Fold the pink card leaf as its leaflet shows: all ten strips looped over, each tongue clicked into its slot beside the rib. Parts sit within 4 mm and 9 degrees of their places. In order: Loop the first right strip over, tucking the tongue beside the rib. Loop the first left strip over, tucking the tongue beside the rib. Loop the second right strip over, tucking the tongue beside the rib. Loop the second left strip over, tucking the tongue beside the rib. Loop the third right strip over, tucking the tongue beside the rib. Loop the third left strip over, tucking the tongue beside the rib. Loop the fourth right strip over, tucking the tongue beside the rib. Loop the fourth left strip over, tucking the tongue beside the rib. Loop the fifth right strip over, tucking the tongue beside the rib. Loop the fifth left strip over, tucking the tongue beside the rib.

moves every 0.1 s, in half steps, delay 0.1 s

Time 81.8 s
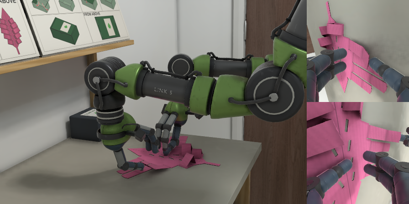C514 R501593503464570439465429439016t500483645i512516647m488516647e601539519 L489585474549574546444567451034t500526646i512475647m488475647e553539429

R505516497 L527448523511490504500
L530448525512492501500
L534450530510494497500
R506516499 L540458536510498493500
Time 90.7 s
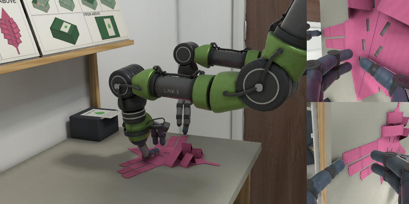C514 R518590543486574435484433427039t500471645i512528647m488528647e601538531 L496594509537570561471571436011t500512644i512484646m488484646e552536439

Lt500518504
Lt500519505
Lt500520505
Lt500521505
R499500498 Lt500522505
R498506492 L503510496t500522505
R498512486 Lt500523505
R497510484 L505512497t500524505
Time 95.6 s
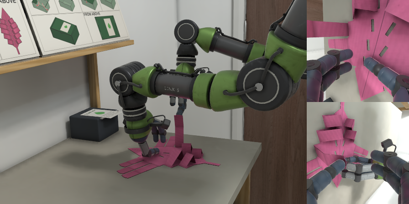C514 R512569517478563426486423438039t500471646i512528647m488528647e603539525 L496593510537570561471571436017t500518646i512484646m488484646e552536439

R488546479493496499500 L502510495
R486542476497500499500
R490528478513502498500
R494514483528504498500
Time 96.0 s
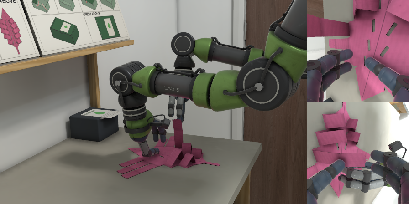C514 R510578514480560422487420442039t500471646i512528647m488528647e602539524 L496592510537570561471571436019t500520646i512484646m488484646e552536439

R497504484539504497500 L502512495t500524503
R499502485540504496500 Lt500524504
R498502486542504495500 Lt500523504
R498502487542502495500
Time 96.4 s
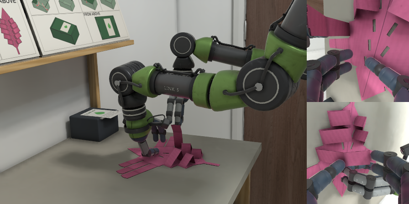C514 R509579512480576438484435426039t500471646i512528647m488528647e602539520 L496592510537570561471571436019t500520646i512484646m488484646e552536439

R498502487542502495500 Lt500522503
R499504489542502495500
R499506489542504495500 Lt500521503
R499508489543502497500
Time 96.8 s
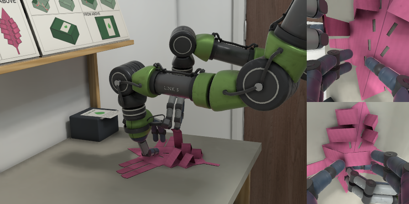C514 R509580510482589459481456412039t500471646i512528647m488528647e600539516 L496592510537570561471571436019t500520646i512484646m488484646e552536439

R499510489543502497500 Lt500520503
R499514489541502498500
R501522493532508502500
R504532498520514506500 Lt500519503
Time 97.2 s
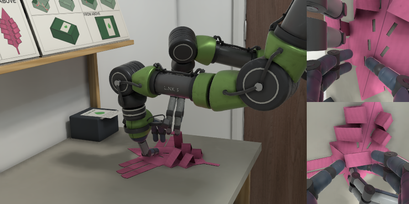C514 R509582509483597483479480404040t500471646i512528647m488528647e599538512 L496592510537570561471571436019t500520646i512484646m488484646e552536439

R510540506507518510500
R510542511497520512500 Lt500519503
R509536509498516510500 Lt500518503
R505528506504512503500
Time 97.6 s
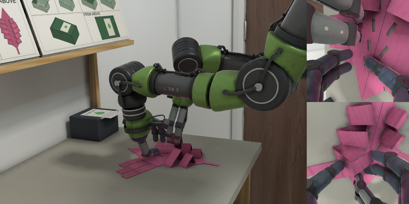C514 R510588510477597490471483406040t500471646i512528647m488528647e602539511 L496592510537570561471571436018t500519646i512484646m488484646e552536439

R504516503
R500506500504504498500 Lt500517503
R500502500
hold
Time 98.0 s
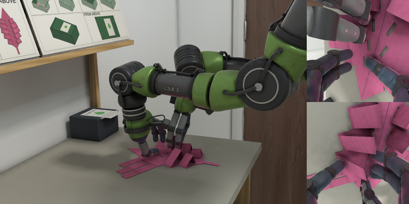C514 R510592511475597493466485407040t500471646i512528647m488528647e603539511 L496593510537570561471571436018t500519646i512484646m488484646e552536439

hold
Lt500517503
hold
Lt500516503
R502502499
hold
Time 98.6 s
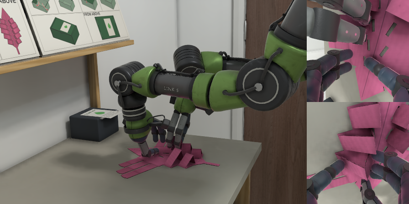C514 R510592511475597493466485407040t500471646i512528647m488528647e603539511 L496593510537570561471571436018t500519646i512484646m488484646e552536439

Lt500516504
R500500500
hold
R500500500502500499500 Lt500516503
R500506496512500497500 L503510496
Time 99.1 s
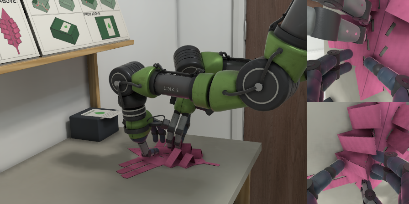C514 R510592511476597493466485407040t500471646i512528647m488528647e603539511 L496593510537570561471571436017t500518646i512484646m488484646e552536439

R497512490521502492500 L502510495t500516503
R497510490519502493500
Lt500516503
R502504499505500497500
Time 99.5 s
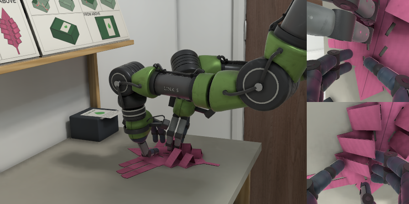C514 R510593510479598503464495407040t500471646i512528647m488528647e600538509 L496593510537570561471571436017t500518646i512484646m488484646e552536439

R502504504 Lt500516503
R503504505500500500500
hold
R501502502498500501500
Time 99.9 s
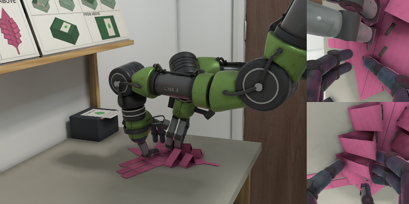C514 R510594510480598504465497407040t500471646i512528647m488529647e600538509 L496593510537570561471571436017t500517646i512484646m488484646e552536439

Rm500498500
R501500497496500502500
R501500497495500503500i500498500
R501500497495500503500m500497499
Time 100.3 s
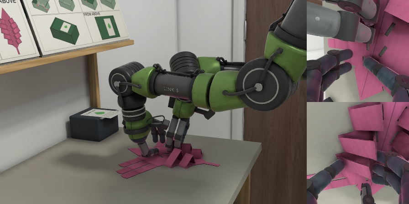C514 R510594510479598503465495407041t500471646i512529647m488529647e600538509 L496593510537570561471571436016t500517646i512484646m488484646e552536439

Ri500499499
hold
hold
R499494498496500500500t500499499i500502500m500500499 L503506496
R499486498490500498500 L503500496
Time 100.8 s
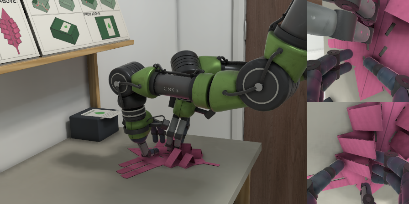C514 R510594510478598501465493407041t500470646i512528646m488528646e601538510 L496593510537570561471571436017t500517646i512484646m488484646e552536439

R497476499484502499500 L498482501498502501500
R498472501482504500500m500501500 L494466501t500516502
R499470503482504500500t500500501m500501501 L481462480499508503500t500512501
R499472503482504500500t500503501i500498501m500499501 L468466451499514503500i500497500m500497500
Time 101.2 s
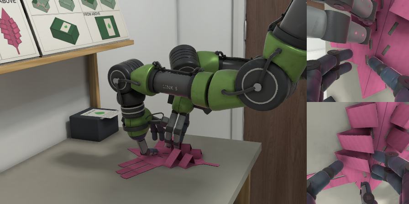C514 R510590510479597493463485408042t500469645i512529646m488528646e600538511 L495589510537570560471571436030t500531648i512484646m488484646e551536439

R495474503476508501500t500507499i500495499m500495499 L454476418500520504500t500492498
R488482503470510501500t500502500i500497500m500497500 L445488395498526505500t500492498i500494500m500494500
R472492502463510502500t500504500i500495500m500496500 L443496386499528507500t500493498
R456502501461510503500t500507501i500492501m500493501 L445502387499530507500t500500499i500494500m500494500
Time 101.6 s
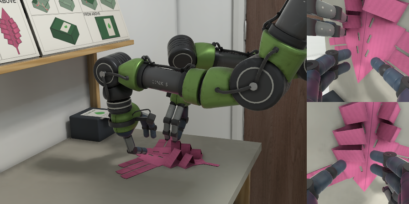C514 R508586510478596481460474412035t500474645i512526646m488526646e599538513 L488586498542571556463570439029t500527647i512481646m488481646e548535437

R439510489461508506500t500504500i500498500m500498500 L451506395499528507500
R432516479461508506500t500514495i500489497m500489497 L457510405499526507500t500503500i500495500m500495500
R441524475460508508500t500504500i500495500m500495500 L467512427498522505500
R458532478460508508500t500510497i500491498m500492498 L479514448500518504500t500502500
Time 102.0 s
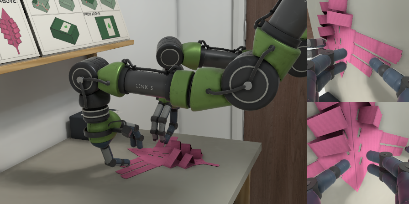C514 R499588508474588461457453423022t500481644i512520646m488520646e592535516 L478587479548573549450568447035t500527646i512475646m488475646e542533433

R485538496459508511500t500497502i500500501m500501501 L491516471500512504500
R506538513461506512500t500506499i500495499m500495499 L498514486
R515528517473504509500t500514494i500488496m500488496 L500508496
Rt500496502i500502501m500502501
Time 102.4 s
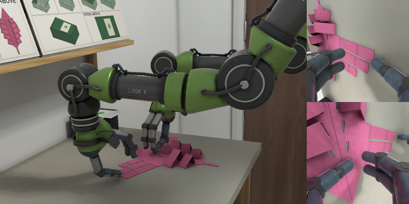C514 R494594506468575442457434439012t500486644i512514646m488515645e590534520 L475590472551574544444567452039t500529646i512473646m488472646e540532431

Ri500506502
Rm500508503
Rt500490503
Rt500489504 L503500501
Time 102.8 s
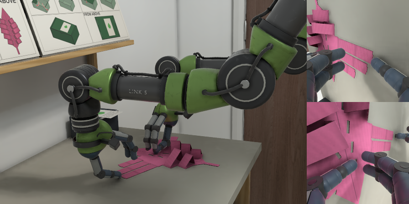C514 R494595507465570438458429443008t500490643i512515646m488516646e592535521 L475590472550574544444567451039t500529646i512473646m488472646e540532431

Rt500487504 L507506505
R504506498t500486504 L511512510
Rt500485504 L512510512
R505508496t500484504 L511504510
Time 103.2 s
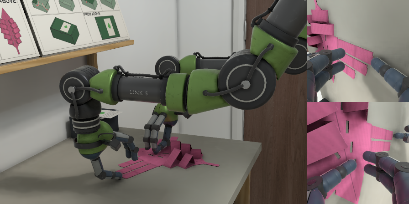C514 R494594507465570438458429443010t500489643i512516646m488516646e592535521 L476591473550574544444567451038t500528645i512473646m488472646e540533431

R505508496500500500500t500483504 L508500507
Rt500483505 L507496505
Rt500482505 L506480504t500502500
Rt500482505 L506464504
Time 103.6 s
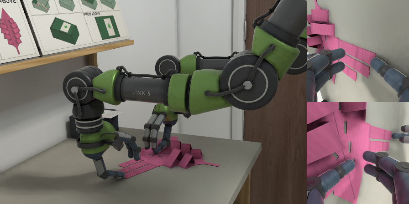C514 R494594507465570438458429443013t500486644i512516646m488516646e592535521 L477591473550575544444567451040t500529646i512473646m488472646e541533431

R505512497t500481505 L504460505
Rt500481505 L504470505t500499500
Rt500480505 L508486507
L511496508t500498500
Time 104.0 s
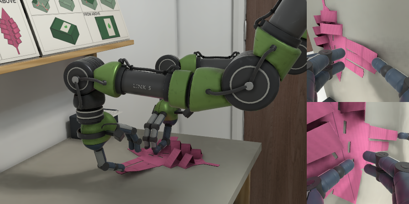C514 R494594507465570438458429443014t500485644i512516646m488516646e592535521 L478585474550575544444567451041t500530645i512473646m488472646e542533431

Rt500479504 L511498510
L508494507t500498500
Rt500478504 L496492495
L484498485
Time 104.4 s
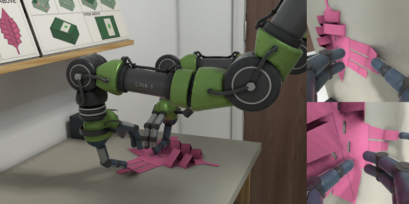C514 R494593507465570438458429443014t500485645i512516646m488516646e592535521 L479585475550574544444567451039t500529645i512473646m488472646e543534432

Rt500478504 L480522481
L484544485
Rt500477505 L492540493
L497522499t500501500
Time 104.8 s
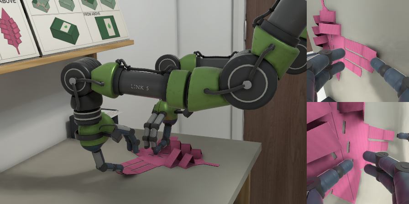C514 R494593506465570438458429443015t500484645i512516646m488516646e592535521 L476588473550574544444567451039t500528645i512473646m488472646e540533431

Rt500477505
Rt500477504
Rt500476504
hold
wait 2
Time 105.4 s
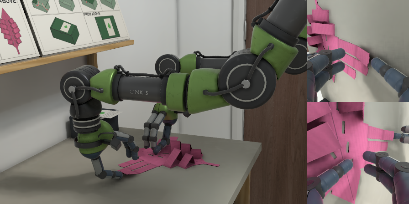C514 R494593506465570438459429443016t500483645i512516646m488516646e592535521 L476591473550574544444567451040t500529645i512473646m488472646e540532431

Rt500476504 L501498502
Rt500475504
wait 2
L505502506
L511504508
Rt500474504 L511498510
L511488508
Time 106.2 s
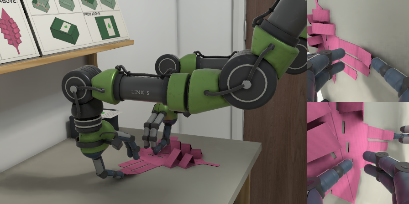C514 R494593506465570438458429443016t500483645i512516646m488516646e592535521 L477591474550574544444567451040t500529645i512473646m488472646e541533431

L508476507
L508466507
L511456510503498501500
Rt500474504 L519452515504494503500
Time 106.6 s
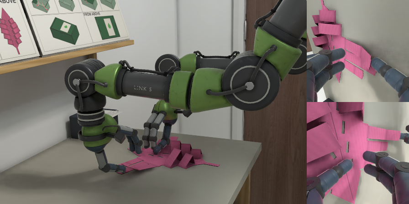C514 R494593506465570438459429443016t500483645i512516646m488516646e592535521 L478587475550574544444567451040t500529645i512473646m488472646e542533432

L525446519508492503500
Rt500473504 L529444524511490504500
L534442530512492501500
L542444535510494497500
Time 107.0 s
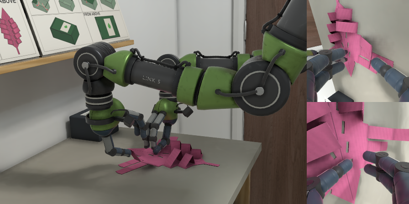C514 R494593506464570438459429443016t500483645i512516646m488516646e592535521 L483576479545573551445568452040t500529645i512473646m488472646e548536430

R506516499 L547450542508498494500
L550458545508502489500
L549470545508504485500
R507514501 L543482539508506485500
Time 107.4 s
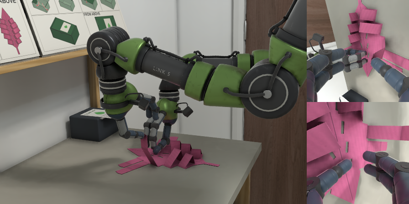C514 R494593506465570438459429443017t500482645i512516646m488516646e592534521 L491568486549568555448573455040t500529645i512473646m488472646e551537432

L528504526508504485500
R507514501t500474504 L513526514507504488500
R507514501 L505540511504504489500
R507512501 L507546514503504492500
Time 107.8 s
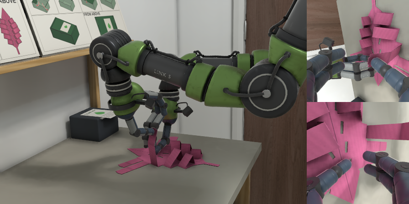C514 R494593506464570438459429443018t500481646i512516646m488516646e592535521 L495570489555562556453578459040t500529645i512473646m488472646e551537432

Rt500476503 L510546522502504495500
R505512502 L514542524
Rt500477503 L514528520493500508500
Rt500478503 L514514515484496521500
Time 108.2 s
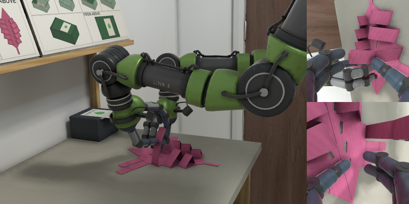C514 R494592506465570438459429444019t500480646i512516646m488516646e592534521 L497578493558561555454579460040t500529645i512473646m488472646e551537433

Rt500479503 L512504512477496531500
L513502509476496534500
Rt500480503 L512502507474496535500
L511502508474496535500
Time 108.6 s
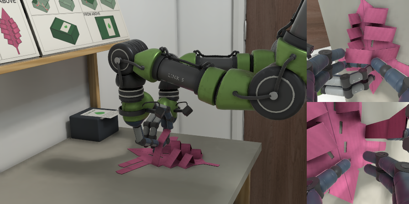C514 R494592506465570438459429444019t500480646i512516646m488516646e591534521 L499579494545575548443565450040t500529645i512472646m488472646e556539434

Rt500481503 L509502509474498535500
L509504509476498534500
Rt500482502 L510506506476498534500
L510508506476498534500
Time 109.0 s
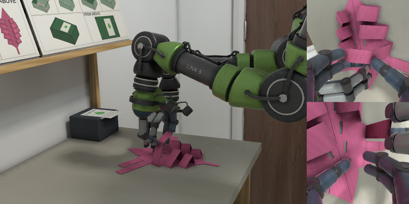C514 R494592506465570438459429444019t500480646i512516646m488516646e591534521 L500580495524591534431541440040t500529645i512472646m488472646e564541434

Rt500483502 L510510506477498535500
Rt500483503 L507512505479496535500
L507522501485492529500
Rt500484503 L503532496493486521500
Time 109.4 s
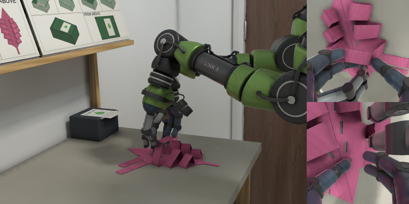C514 R494593506465570438458429444019t500480646i512516646m488516646e591534521 L500583496504597523427519435040t500529645i512472646m488472646e569542434

L500540491505482511500
L497542488511480504500
Rt500485503 L497536488508484503500
L498528492501488506500
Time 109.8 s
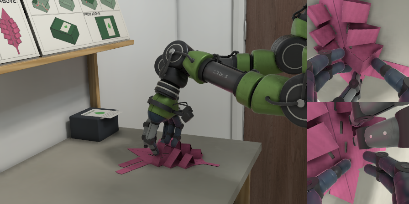C514 R494593506465570438458429444018t500481646i512516646m488516646e591534521 L500590494497596526433518428040t500529645i512472646m488472646e572543430

hold
Rt500486503
hold
hold
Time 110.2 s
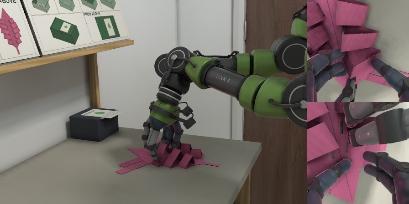C514 R494593506465570438458429444018t500481646i512516646m488516646e591534521 L500592494494597525435515426040t500529645i512472646m488472646e573543430

L504508505490500507500t500499500
Rt500486504 L507514505483500515500
Rt500487504 L507514505483500515500
L504508503
